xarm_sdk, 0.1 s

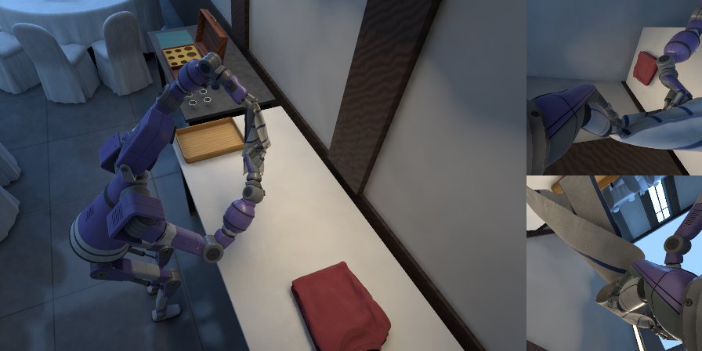R 643 -23 372, 81 40 44, -45 89 1, 0, tips 15 43 124, 22 51 126, 5 48 126, -12 47 121. L 597 22 580, 71 -1 -71, -2 100 -3, 0, tips 15 -40 125, 21 -52 126, 7 -51 126, -13 -47 122. Base. Camera 198 -1021 1416, 27 61 -75, 93 -37 4
right.set_servo_cartesian([642.8, -23.3, 371.6, 0.8, 64.0, 27.3])
right.set_gripper_position(0)
right.move_thumb(14.7, 43.3, 124.1)
right.move_index(21.7, 51.1, 125.9)
right.move_middle(4.7, 47.8, 125.6)
right.move_ring(-12.2, 47.1, 121.5)
left.set_servo_cartesian([597.5, 21.8, 580.4, -177.4, 44.8, -176.9])
left.set_gripper_position(0)
left.move_thumb(15.2, -40.1, 125.2)
left.move_index(21.3, -52.1, 126.1)
left.move_middle(6.6, -50.8, 125.7)
left.move_ring(-12.7, -46.8, 121.8)
base.move(0.0, 0.0, 0.0)

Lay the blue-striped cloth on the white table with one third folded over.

right.set_servo_cartesian([642.7, -23.2, 371.5, 0.8, 64.0, 27.3])
right.move_thumb(21.4, 82.6, 99.5)
right.move_index(18.2, 25.0, 111.9)
right.move_middle(5.0, 34.2, 117.3)
right.move_ring(-12.2, 47.0, 121.4)
left.set_servo_cartesian([597.4, 21.7, 580.5, -177.4, 44.8, -176.9])
left.move_thumb(20.7, -83.8, 98.9)
left.move_index(18.5, -25.7, 112.1)
left.move_middle(4.7, -37.1, 118.1)
left.move_ring(-12.7, -46.7, 121.8)
base.move(0.1, 0.2, 0.0)
